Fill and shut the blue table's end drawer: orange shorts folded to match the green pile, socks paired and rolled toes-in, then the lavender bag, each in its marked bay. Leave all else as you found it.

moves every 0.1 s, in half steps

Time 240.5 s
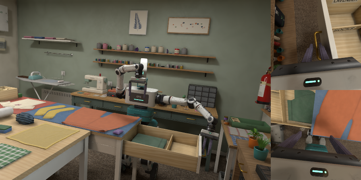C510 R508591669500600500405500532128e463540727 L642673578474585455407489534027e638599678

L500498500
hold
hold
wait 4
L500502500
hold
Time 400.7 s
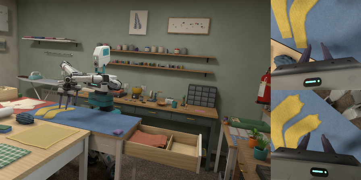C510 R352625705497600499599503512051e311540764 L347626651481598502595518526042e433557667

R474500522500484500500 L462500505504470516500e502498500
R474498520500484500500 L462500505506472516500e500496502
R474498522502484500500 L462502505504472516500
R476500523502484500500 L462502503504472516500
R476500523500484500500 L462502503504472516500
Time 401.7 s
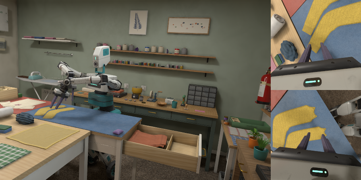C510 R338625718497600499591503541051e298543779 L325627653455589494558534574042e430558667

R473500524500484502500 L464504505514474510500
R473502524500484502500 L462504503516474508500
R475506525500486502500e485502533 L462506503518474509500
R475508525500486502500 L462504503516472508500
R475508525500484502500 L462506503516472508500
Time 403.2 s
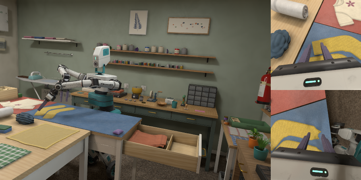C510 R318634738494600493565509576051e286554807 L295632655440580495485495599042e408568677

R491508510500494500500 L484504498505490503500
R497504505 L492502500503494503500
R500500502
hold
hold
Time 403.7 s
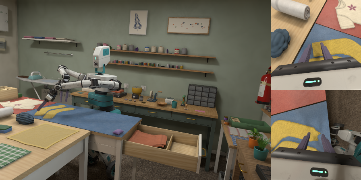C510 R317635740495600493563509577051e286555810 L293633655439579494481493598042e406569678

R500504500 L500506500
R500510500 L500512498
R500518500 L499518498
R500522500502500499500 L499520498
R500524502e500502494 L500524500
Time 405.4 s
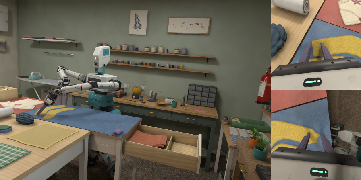C510 R317642740495600494564507577051e285558808 L293642654439579494481493598042e406575678

L500506500
L500506500
L500506500
L500506500
L500508500
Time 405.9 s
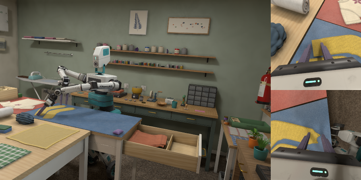C510 R317642740495600494564507577051e285557808 L293643654438578494481493598042e405576678

L500510500
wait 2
R498502500
R498506500
R500508500
R500506500
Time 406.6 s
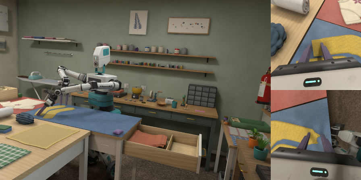C510 R317643740495600494564507577051e285558808 L293643654438578493481494598042e406576678

R498506500
R498508500
R500508498
R500506498
R498506500
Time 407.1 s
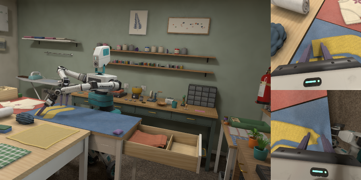C510 R317645740495600494564508577051e285559807 L293643654438578493481494598042e406576678

R498508500
R498508500500500498497
R498502500500500500509 L498502500500500500500
hold
hold
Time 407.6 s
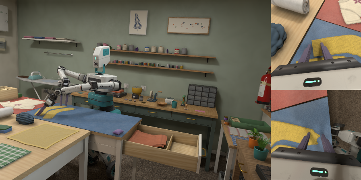C510 R317645740496600494564507577048e285559807 L293643654438578493481494598042e406576678

hold
hold
hold
R500502502 L500504500
R500504502502498500490 L501504502502502499493
R499504498502500500490 L501504504
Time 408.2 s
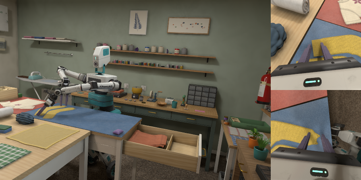C510 R317645740495600495563507577050e285559807 L293643654438578494482493598042e406576678

R495504495500500500490 L500504508502500499485
R494504492498500501500 L497504512504500501500
R494502492495500503490 L497504512506500501490
R492502492495500503490 L498504510
R492502492495500503490 L499504506506500500492
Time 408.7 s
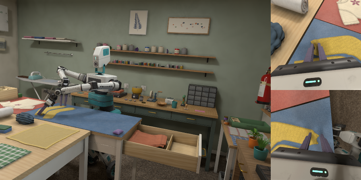C510 R316645738494600493563509577040e285559807 L293643655438578496482491598018e406576678

R492504492495500505500 L498504510508500500500
R494502492495500505500 L499502506506500501495
R494502492495500505490 L498502508506502501495
R495502495495500503490 L499504506506500500500
R497502497498500501490
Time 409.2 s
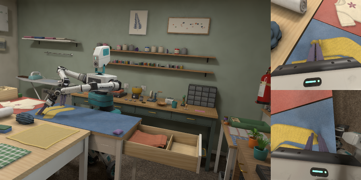C510 R314645737490599489563515577020e285559807 L292643657437578501482484597004e406578678

R499502498500500500490
R500500500500500500495 L500502500500500500490
R500500500500500500495
hold
hold
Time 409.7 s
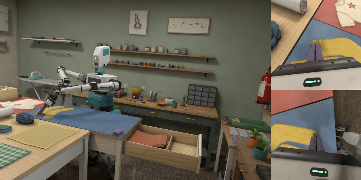C510 R314645736490599489563515577003e285559807 L292643657437578501482484597004e406578678

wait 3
R498494500 L500496500
R499486498 L500488502
R497476495 L499476504
R497470495498500501500 L499468506
R495466497 L500464506
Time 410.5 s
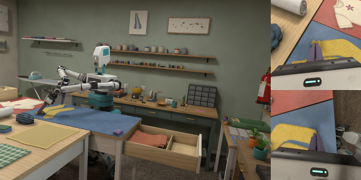C510 R314641736490599488563515576003e285557808 L292640658437578501482484597004e406575677

R495468495 L501466504
R497474495 L500474502500502500500
R499482498 L499484504
R498490500 L497490503
hold
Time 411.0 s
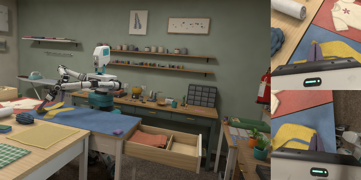C510 R313634735490599488563516576003e286556809 L292632659437578501482484597004e407572677

L500500500
hold
hold
hold
R500496498 L500494502
R499490496 L500490502500500502500
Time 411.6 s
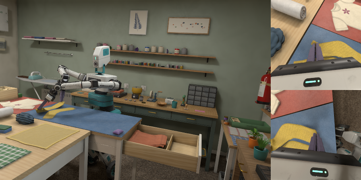C510 R313634735490599488563516576003e286555809 L292632660437578501482484597004e407572677

R497482495 L501484504e504480499
R497478495 L500480506500498502500e506476500
R496472493e506484500 L499474510499498504500
R496468491e507482498 L501472511
R494468490500502500500e505486495 L502468509499500504500
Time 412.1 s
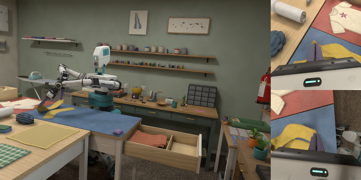C510 R312627733490599488562516576003e287552809 L292626662435576500482484597004e409566676

R494468490e505488495 L501468511499500504500
R495468488e505488495 L501468513
R495468488 L503468513500500502500
R493466486 L502466515499500504500
R493464486 L504466516
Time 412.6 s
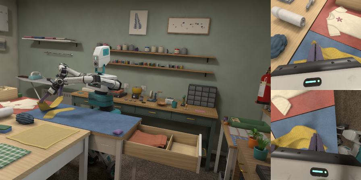C510 R310618730490599488563516576003e288549807 L293617665433574499482485597004e412560676

R494462484 L504464517500500502500
R494462484 L503464519
R494464482 L504466517
R494466482 L504468516500500502500
R496472484 L503472511
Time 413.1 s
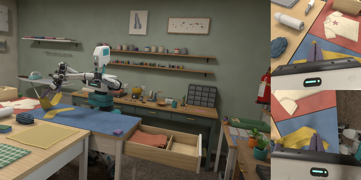C510 R308607725490599488563516576003e290545804 L294607670432573499482485597004e415554676

R499476487 L502478507500500502500
R501484488 L503486505
R503490486 L504490501
R508492485e508488485 L509492496
R515494483e511486482 L515494491500500498500
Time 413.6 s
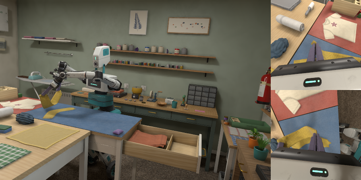C510 R309603721490599488563516576003e292543800 L295603671431572499482485597004e417551676

R523496481 L522494487e516490494
R526496480 L529494483500500498500e523490491
R531496477 L534496480e528494486
R535496476 L536500478501500496500e531498485
R532498479 L532498479e526498488
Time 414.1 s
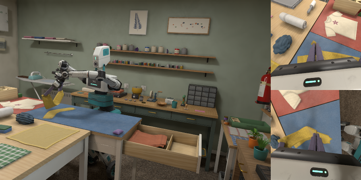C510 R317602715490599488563516576003e295539793 L303601666433574499481485597004e424549673

R529500483 L527500482e525500490
R522500485 L522500485e521500491
R517498490 L517500490500502498500e514502493
L509500496e507500498
R502500499
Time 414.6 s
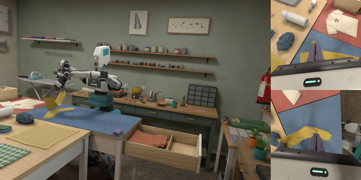C510 R322601712490599488563516576003e298538788 L309601662433575500482484597004e428550671

hold
hold
hold
hold
hold
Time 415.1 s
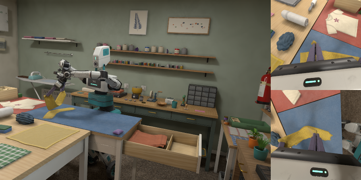C510 R322601712490599488563516576003e298538788 L309601662434575500482485597004e428549671

hold
hold
hold
hold
hold
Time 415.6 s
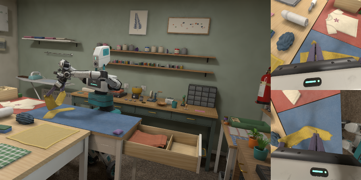C510 R322602712490599488563516576003e298538788 L309601662434575500482485597004e428549671

hold
hold
hold
hold
hold
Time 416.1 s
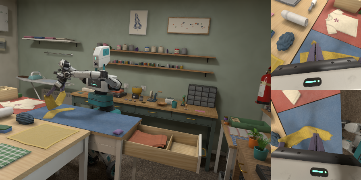C510 R322602712490599488563516576003e298538788 L309601662434575500482485597004e428549671

hold
hold
R498506501 L498504500
R495512503 L496510499
R495516505 L494518499
R495520505500498498500 L494520499
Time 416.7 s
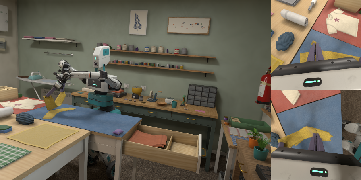C510 R322604712490599488563516576003e297539789 L308604662434575500482484597004e428551671

R497526505 L494524499500500498500
R499530506 L495528497
R501528504500500502500 L497528495502500499500
R507526506497500503500 L502526492
R515526508497500503500 L505524487504500499500
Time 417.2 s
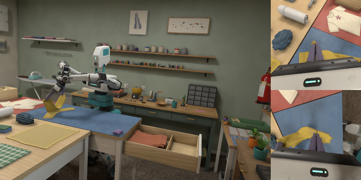C510 R322611714489599487562517576003e295542790 L307611661435576501482483597004e426555670

R518524511497500503500 L508522484506500500500
R520522509495500503500 L513522483504500499500
R522522512495500503500 L513522481504500499500
R524522512495500503500 L514520479504500499500
R524522510497500503500e505492495 L516520479506500500500
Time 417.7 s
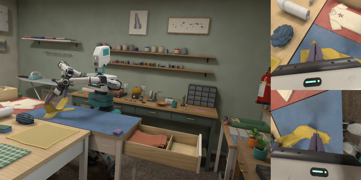C510 R327617717486598483562522575003e294542790 L310616656435576504482479596004e428561667

R522524510497500503500e506492493 L515522481506502500500
R518526509495500503500 L513524481504502499500
R517526506495500503500 L510524484505500497500
R516526508495500503500 L510524486505500497500
R517526506495500503500 L512524485504500499500e503512497
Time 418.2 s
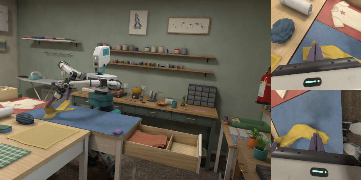C510 R333625719483596479561528574003e295542788 L314623651437577509482474595004e429567665

R517524506495500505500 L512524485504500499500
R517524506495500505500 L512524486504500499500
R515526506495500503500 L510526486504500499500
R516528504495500503500 L508526485504500499500
R516528502495500505500 L507526487504502499500
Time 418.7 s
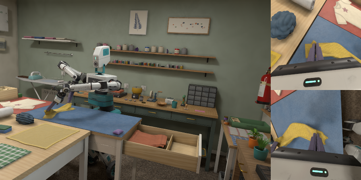C510 R337632721479594474560534573003e297542783 L317630647437577512482470594004e429571665

R516528502495500505500 L507526489504500499500
R514526503495500503500 L504526491504500501500
R510524502495498503500e511502480 L504524493504500501500
R508522500 L502520492
R508516500498500501500 L501516494502500500500
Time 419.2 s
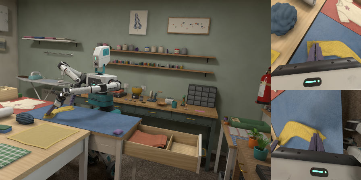C510 R341639721476592470558539571003e300543776 L318637644437576515482467593004e429577664

R504510501 L501512496
R502504500500500502500
hold
hold
hold
hold
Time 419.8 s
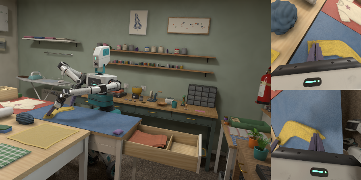C510 R341641721475592469558540571003e301544774 L318639644437576516482466592004e428578664

hold
R502508500495502503500 L502508499506500501500
R503514503493502504523 L504512499508502502522
R503510503495500503500 L502510499506502501500
hold
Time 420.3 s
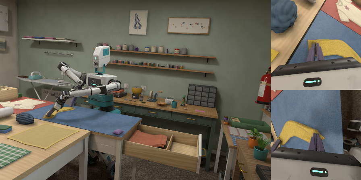C510 R342643721472590466558544569003e301544772 L319641643436575519483463591006e428581665

hold
hold
hold
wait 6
R507494506502500499500 L502494492
R513486514505500497500 L502488484498500500500
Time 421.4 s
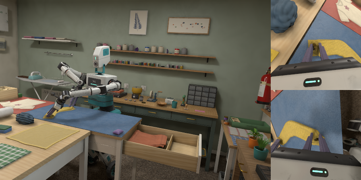C510 R343642722473590467558543569026e302544772 L319640643437575519483462591026e428581665

R516476517507500496500 L501482480496500499500
R515470516510500494500 L502476478495500497500
R510466509513500491500 L502470484491500496500
R503462503515500489500 L503466495489500495500e506460501
R498460500516500487500e491492529 L506464501487500495500e513456499
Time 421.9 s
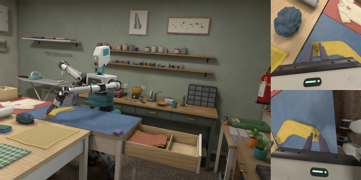C510 R346633725479595476560532573026e300541778 L319633638439578514483469594026e426575665

R497462497516500487500 L507462506485500494500e517460498
R492466492513500489500 L508462510487500495500e516460500
R489470487511500490500 L509468513489500495500e516460502
R489476487510500492500 L509474513492500498500
R490484489507500496500 L509480513494500499500
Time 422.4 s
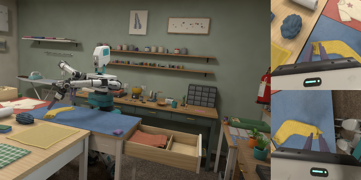C510 R344625723489599487563517576026e298541782 L321624641442581505481481596026e431564665

R493494494 L507490506
R497498497500500498500
R498500500
L500502502
R500500500500498502530 L500500502500502498530
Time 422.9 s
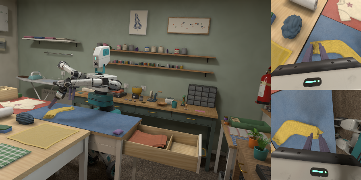C510 R342623722491599489563514576026e297542783 L322622642442582504481483597026e432563665

R494498500501494502500 L506498501500504498500
R485498502501490502500 L512498501499506496500
R479496503503486505500 L518496502498510493500
R474494504504482507500 L523494508496512491500
R466490504504476507500 L529494509497514489500
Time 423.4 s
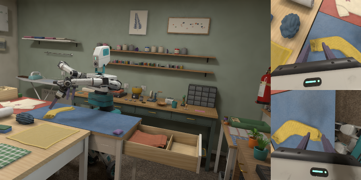C510 R338622723488599491553514583056e296542784 L326621643447585506488485598056e432562665

R461490507506470508500 L531494514495518486500
R459490506506468508500 L531492518495518486500
R460490504506470508500 L530494522495518486500
R460490502506470508500 L529498526495520486500
R461490500506470510500e496498516 L526498529496520484500
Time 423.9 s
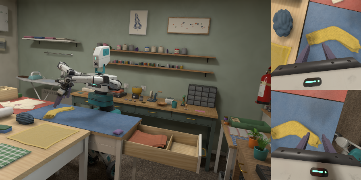C510 R328620724485598492529512595056e293545789 L334620648458590510502490599056e433559666

R462490503506470510500e496496516 L520498534495518486500e492480508
R462490503506470510500 L517500539495520488500e494478509
R463492501504470509500 L515500547493520488500
R463492499501470511500 L512500552493520488500
R464490497497470512500 L508500558492520490500
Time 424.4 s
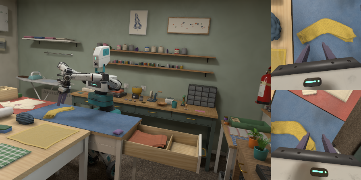C510 R316617724478597490495509600056e291545794 L339620660473596511522495598056e431554668

R464490495495470513500 L507500562494520490500
R464492495495470513500 L504500565495520488500
R464492495495472513500 L502500565493520488500
R466492496493472513500 L504500565493518488500e476476521
R466492496493472513500 L504500565494518490500e476476523
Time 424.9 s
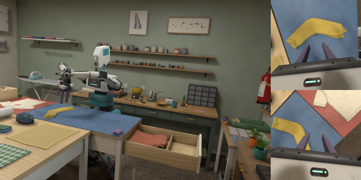C510 R306614723471593477466512593056e289548803 L341620678485599508539499592056e426549672

R468490494493472513500 L504500565494520490500
R469490492495470513500 L505502563494518490500
R471490491495470513500 L505502561493516494500
R474490489493472513500e495512536 L505508561495514497500
R476488488489472510500e496516542 L505514561495512497500
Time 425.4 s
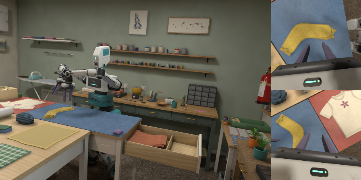C510 R298612721468587463440512579056e287553813 L343621696493600503554501584056e420545677

R477486486488472505500e495524546 L503520561494510499500
R479486484485472500500e496530548 L503524561496510499500
R484484483484472498500 L503528561497512497500
R485482484484472498500 L503530563495512497500
R484480483484472498500 L503534563494512499500e468496527
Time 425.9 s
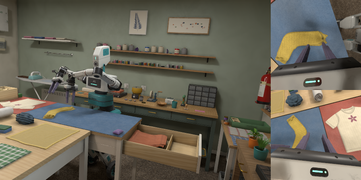C510 R293607717480580444421520557056e286561826 L344628713495600498563505578056e413544683

R487482484486476499500 L505530555496510499500
R491484487487480501500 L503526544496508499500
R492488490490486499500 L502520533498506500500
R494492492492490498500 L502514525498506500500
L501508513
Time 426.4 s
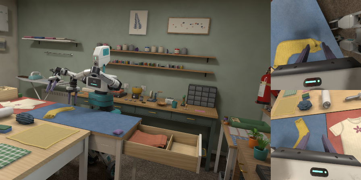C510 R290603713491574433412526540056e286565832 L344634724496600494569507572056e407544688

hold
R502500500 L500500500
hold
hold
hold
L505504495
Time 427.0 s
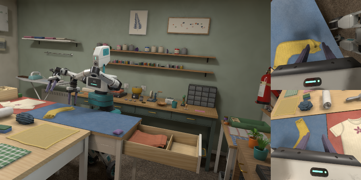C510 R290603713492573433412527540056e286566832 L344635725496600494569507572056e407544689

L510508492
L513514489502502500500
L513518489
L508522494
L502524499e495504503
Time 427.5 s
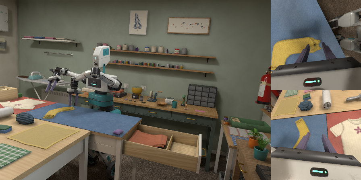C510 R290603713492573433412527540056e286566832 L347639722495600495570507572056e409545686

L500522500
L500516500
L500510500500500502500
hold
hold
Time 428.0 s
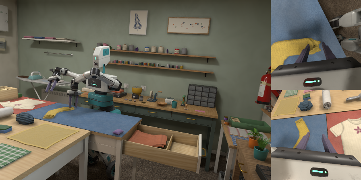C510 R290603713492573433412527540056e286566832 L347643722494600495570507571056e408546686

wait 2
L500502500
L500504500
L500506500
L500508500
L500508500
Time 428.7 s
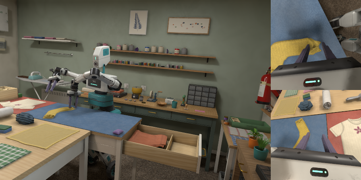C510 R290603713492573433412527540056e286566832 L347644722494600495570507571056e407547686

L500506500
L500506500
L500506500
L500508500
L500510500
L500500500
